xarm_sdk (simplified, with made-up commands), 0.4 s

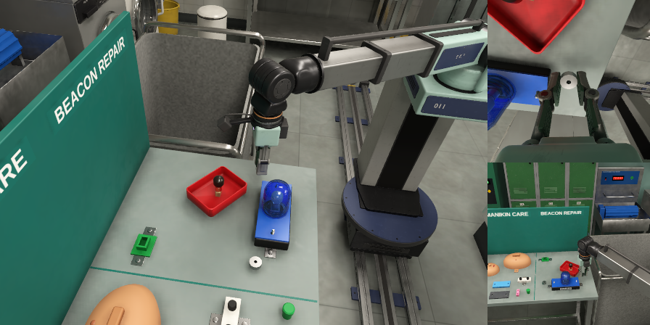R 578 -612 54, 0 0 -100, -98 -21 0, 23. Camera 1228 -602 651, -73 -6 -68, -13 99 6
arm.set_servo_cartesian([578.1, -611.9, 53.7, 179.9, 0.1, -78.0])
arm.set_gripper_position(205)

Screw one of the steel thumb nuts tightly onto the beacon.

arm.set_servo_cartesian([623.2, -571.3, 68.8, 179.9, 0.0, -60.0])
arm.set_gripper_position(118)
